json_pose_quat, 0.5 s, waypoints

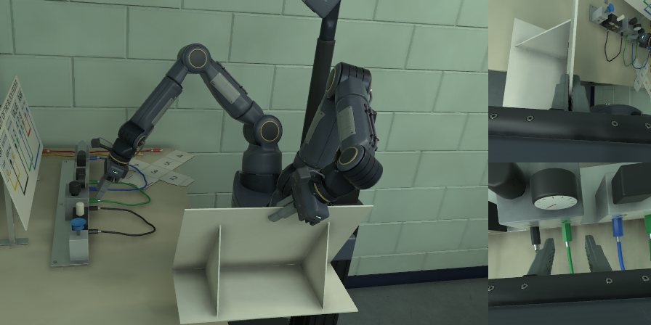R 604 -156 919, 45 -1 -89, -2 -100 0, 41. L 242 488 1202, 56 -43 -71, -3 -87 50, 3. Base. Camera 612 1435 1788, -26 -87 -42, -96 24 10
{"right": {"position": [0.604, -0.156, 0.919], "rotation": [0.003, 0.973, -0.010, 0.230], "gripper": 0.041}, "left": {"position": [0.242, 0.488, 1.202], "rotation": [0.251, 0.923, 0.063, 0.285], "gripper": 0.003}, "base": [0.000, 0.000, 0.000]}

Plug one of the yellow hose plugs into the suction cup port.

{"right": {"position": [0.563, -0.241, 0.956], "rotation": [0.076, 0.919, -0.322, 0.213]}, "left": {"position": [0.241, 0.488, 1.202], "rotation": [0.253, 0.922, 0.064, 0.285], "gripper": 0.000}}
